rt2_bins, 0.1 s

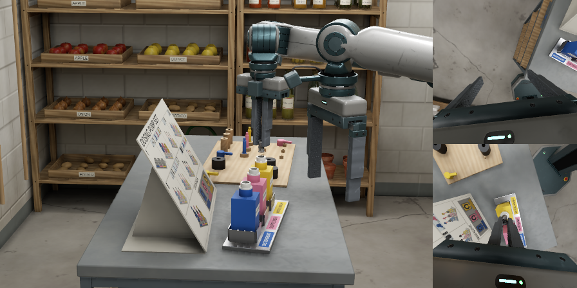R 581 -205 189, 0 0 -100, -54 84 0, 15. L 674 311 254, 0 0 -100, 0 -100 0, 128. Base. Camera 1323 1401 679, -35 -90 -27, -93 36 0

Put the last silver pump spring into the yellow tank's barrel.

0 128 128 126 128 128 128 255 128 128 128 128 128 128 0 128 128 128
